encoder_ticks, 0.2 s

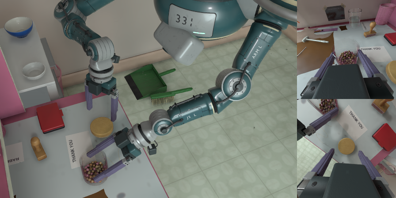R joints 34 54 -51 125 53 -95 66, 286 -212 87, 13 -2 -99, -15 -99 0, 80. L joints 41 -6 -70 49 22 -15 18, 448 -155 51, 57 -65 -50, -75 -66 0, 73. Torso joints 517. Camera 863 155 869, -64 -23 -73, -36 93 2
2435,2668,1462,3474,2649,970,2801,80,2515,1979,1251,2600,2299,1880,2248,73,517

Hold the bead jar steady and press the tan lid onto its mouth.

2424,2664,1455,3457,2634,987,2793,80,2515,1980,1250,2601,2299,1880,2248,63,517
